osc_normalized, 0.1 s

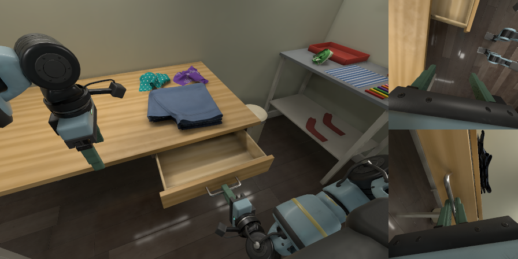R 454 -237 709, 97 -2 -25, 25 0 97, 10. L 531 90 970, -1 1 -100, -100 -3 1, 77. Base. Head -20 43. Camera 204 -29 1287, 69 -25 -68, -35 -94 0

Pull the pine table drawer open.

[0.000, 0.000, 0.000, 0.000, 0.000, 0.000, 1.00, 0.000, 0.000, 0.000, 0.000, 0.000, 0.000, -0.41, 0.000, 0.000, 0.000, 0.000, 0.000]
